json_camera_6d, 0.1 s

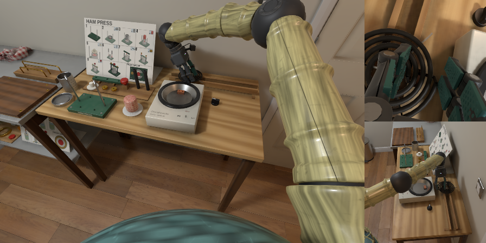R 46 -237 889, 47 69 55, -26 71 -65, 52. Camera 1399, 0 -68 -73
{"arm": {"position": [0.046, -0.237, 0.889], "rotation": [0.840, -0.165, -0.517, -0.265, 0.708, -0.655], "gripper": 0.052}}

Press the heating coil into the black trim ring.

{"arm": {"position": [0.046, -0.237, 0.888], "rotation": [0.840, -0.165, -0.517, -0.264, 0.708, -0.655], "gripper": 0.015}}
